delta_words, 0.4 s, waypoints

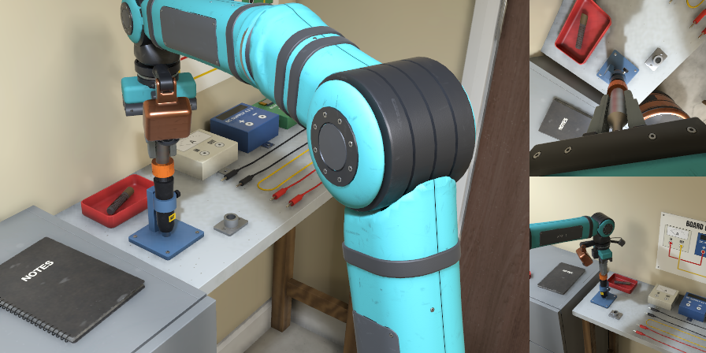R -154 544 1041, 0 100 0, 96 0 27, 22. Camera 723, 1 50 87, 100 -3 0

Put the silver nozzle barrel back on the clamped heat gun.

R down 5 close 22
